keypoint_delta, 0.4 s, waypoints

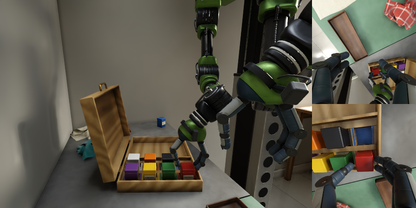R 107 320 502, -9 100 -1, 100 9 1, 48, tips 0 -33 145, 12 32 147, -12 32 147. L 177 145 280, -9 100 3, -96 -9 26, 69, tips 0 43 145, 12 -42 146, -12 -43 146. Base. Camera 399, 0 22 98, 100 0 0

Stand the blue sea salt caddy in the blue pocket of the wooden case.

R489462573493500514509502496t500496501i500504500m500504500 L500500500496500501505500499t500500500m500499500 B500500500
